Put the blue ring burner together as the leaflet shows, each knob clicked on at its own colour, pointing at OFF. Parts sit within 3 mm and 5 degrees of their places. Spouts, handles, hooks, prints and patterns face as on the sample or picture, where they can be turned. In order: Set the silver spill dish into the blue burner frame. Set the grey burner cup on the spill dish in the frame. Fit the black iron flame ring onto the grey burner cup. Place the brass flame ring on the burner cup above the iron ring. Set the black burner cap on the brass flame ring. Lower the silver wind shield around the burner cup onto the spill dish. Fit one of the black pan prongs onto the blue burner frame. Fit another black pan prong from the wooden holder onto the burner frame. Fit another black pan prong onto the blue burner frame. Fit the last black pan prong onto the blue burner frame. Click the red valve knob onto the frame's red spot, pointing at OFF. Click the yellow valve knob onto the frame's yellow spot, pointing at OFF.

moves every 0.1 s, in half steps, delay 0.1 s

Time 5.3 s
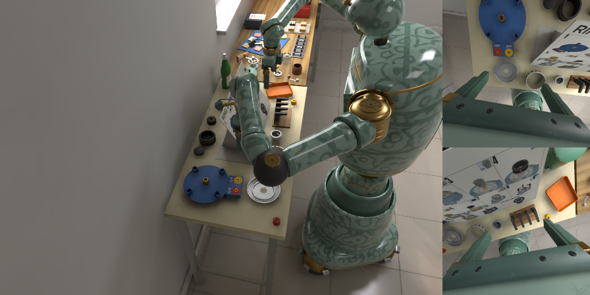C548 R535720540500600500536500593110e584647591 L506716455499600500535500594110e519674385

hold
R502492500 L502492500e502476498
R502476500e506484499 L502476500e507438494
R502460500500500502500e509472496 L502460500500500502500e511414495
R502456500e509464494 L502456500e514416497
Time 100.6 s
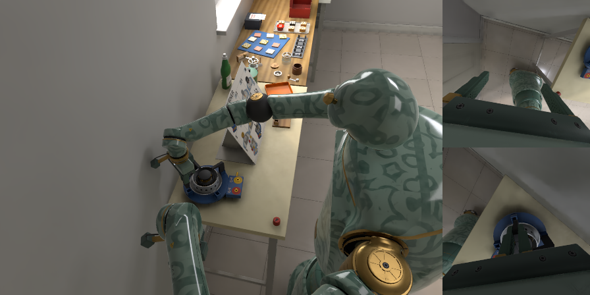C548 R448751436501600500442500582010e517680451 L467707336500600500526500597110e491652267

hold
R503504497
R507510492498500500500
R507518492
R503522497
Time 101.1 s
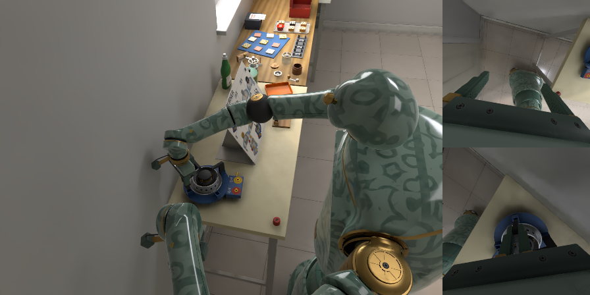C548 R449753435500600500443501582010e518682451 L467707336500600500526500597110e491652267

R502524500
R500522500
R500520500
R500518500
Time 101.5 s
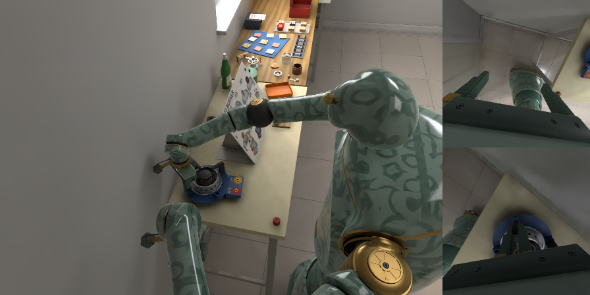C548 R449758435501600499443501582010e518684449 L467707336500600500526500597110e491652267

hold
hold
R500502500
hold
R500504500500498502513
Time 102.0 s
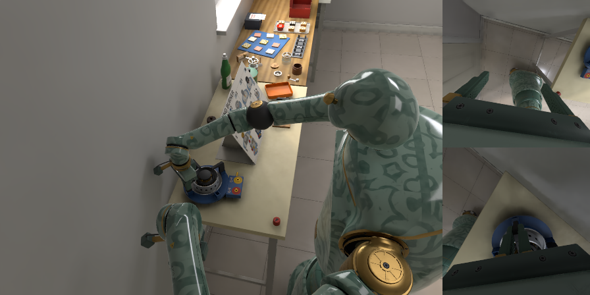C548 R449760435501600500443501582010e518685448 L467707336500600500526500597110e491652267

hold
hold
hold
R502494500
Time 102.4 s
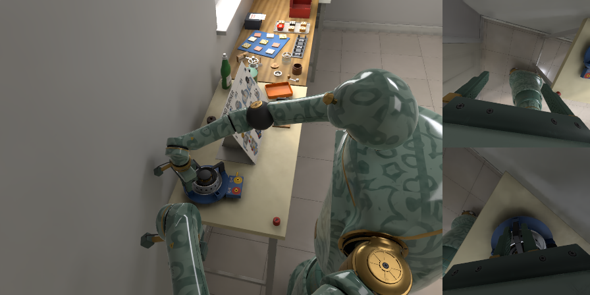C548 R449760435500600500442500581023e518685448 L467707336500600500526500597110e491653267

R502484500
R500470500
R500452500
R502438502
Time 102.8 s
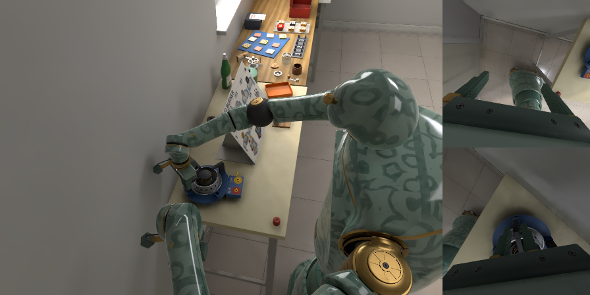C548 R449756435500600500442500581023e518684450 L467707336500600500526500597110e491652267

R502418502
R507404503500496498500
R529408512500482498500
R555426525500468500500
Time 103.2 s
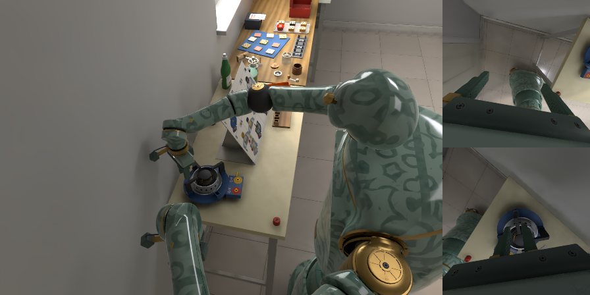C548 R450739435500600500440500580023e518675457 L467707336500600500526500597110e491652267

R578448538500462500500
R590466544500462498500
R594480545500462498500
R596486544500460498500
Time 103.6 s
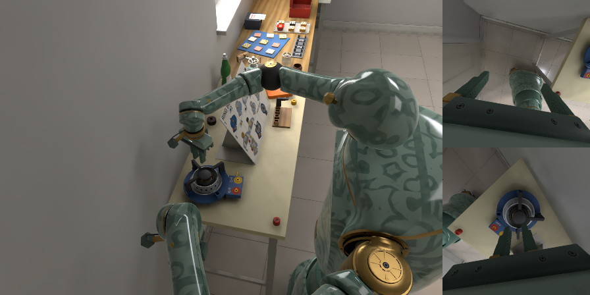C548 R466729443499600501421499561023e529668475 L467707336500600500526500597110e491653267

R598494546500460498500
R599496548500460498500
R597498548500460498500
R595500549500460498500
